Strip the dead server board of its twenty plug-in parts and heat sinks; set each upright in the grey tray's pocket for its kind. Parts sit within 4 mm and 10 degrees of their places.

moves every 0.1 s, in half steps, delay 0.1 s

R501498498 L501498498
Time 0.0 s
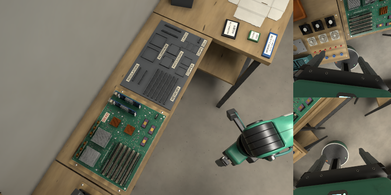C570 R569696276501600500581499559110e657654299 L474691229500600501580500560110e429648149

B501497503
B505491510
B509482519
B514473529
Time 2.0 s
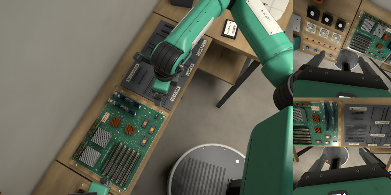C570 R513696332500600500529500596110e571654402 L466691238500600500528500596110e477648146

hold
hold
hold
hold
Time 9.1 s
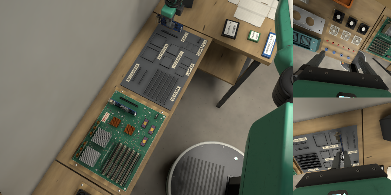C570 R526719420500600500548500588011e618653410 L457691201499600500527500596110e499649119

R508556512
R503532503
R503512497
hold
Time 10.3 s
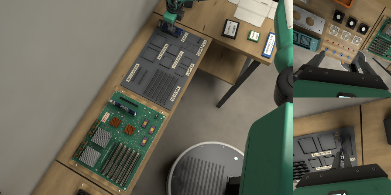C570 R528734424500600500548500587011e617655410 L457691201500600500527500596110e499649119

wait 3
R500496497
hold
hold
R500498497
hold
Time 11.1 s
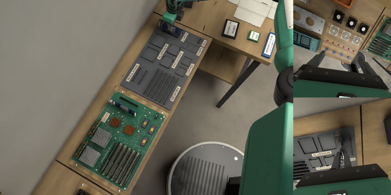C570 R528734424500600500548500587011e617655410 L457691201500600500527500596110e499649119

R501498498
R501504498
R501512498
R501514498
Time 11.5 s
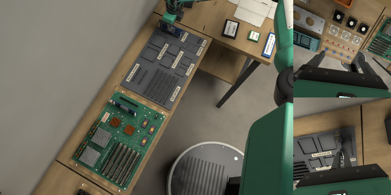C570 R528735424500600500548500587011e617655410 L457691201500600500527500596110e499649119

R501512498
hold
hold
R503500500500500500513
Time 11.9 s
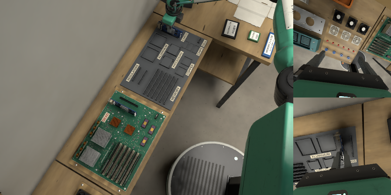C570 R528737424500600500548500588011e616656410 L457691201500600500527500596110e499649119

hold
hold
hold
hold
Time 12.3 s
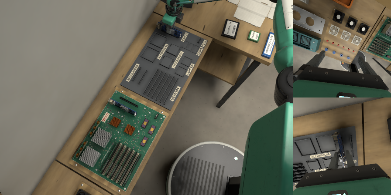C570 R528738424500600500548500588024e616656410 L457691201500600500527500596110e499649119

hold
R501478498
R501458496
R494442485
R486438470
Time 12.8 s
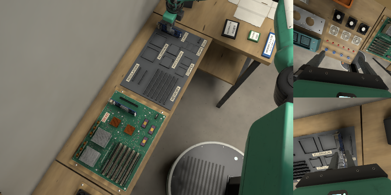C570 R528732424500600500548500587024e617655410 L457691201500600500527500596110e499649119

R472450443
R459470419e459504505
R450486407e446506505
R450494401500500500497e442510504
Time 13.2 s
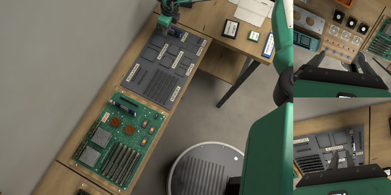C570 R518723407500600500548500588024e611655411 L457691201500600500527500596110e499649119

R453500401
R451498402
R451498402
R451498402
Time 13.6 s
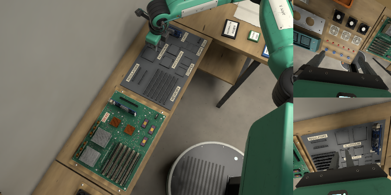C570 R509723388500600501548499587021e600657411 L457691201500600500527500596110e499649119

R452498405
R451498402e412510484
R451498402
R452498405
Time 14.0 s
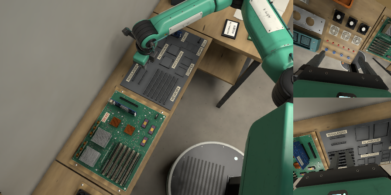C570 R497723367500600501548499587021e583661409 L457691201500600500527500596110e499649119

R451500402
R451498402
R452498405
R452500405
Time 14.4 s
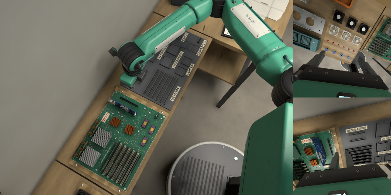C570 R486723346500600501549499587021e563664402 L457691201500600500527500596110e499649119

R458504416
R465506427
R477510450
R487512471
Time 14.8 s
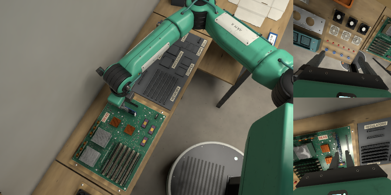C570 R477724328500600501548499587021e546667392 L457691201500600500527500596110e499649119

R498508490
hold
hold
R502498501500498500500
